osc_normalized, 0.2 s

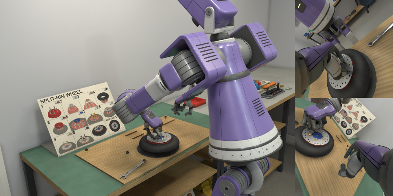R 355 -176 122, 0 0 -100, 87 50 0, 12, tips 18 27 106, 17 66 108, 6 43 74, -10 40 66. L 354 35 68, 0 -14 -99, 100 5 -1, 2, tips 18 -34 107, 18 -58 108, 7 -45 63, -10 -43 55. Base. Camera -591 967 709, 69 -65 -31, -70 -71 -5

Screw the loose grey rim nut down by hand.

[0.000, 0.000, 0.000, 0.000, 0.000, 0.000, 0.74, 0.000, 0.000, 0.000, 0.000, 0.000, 0.000, 0.000, 0.000, 0.000, 0.000, 0.000, 0.000, 0.005, 0.000, -0.005, -0.002, 0.061, 0.451, 0.92, -0.002, 0.025, 0.009, -0.003, -0.028, 0.007, 0.000, 0.000, 0.000, 0.000, 0.000, 0.000, 0.000, 0.000, 0.000]
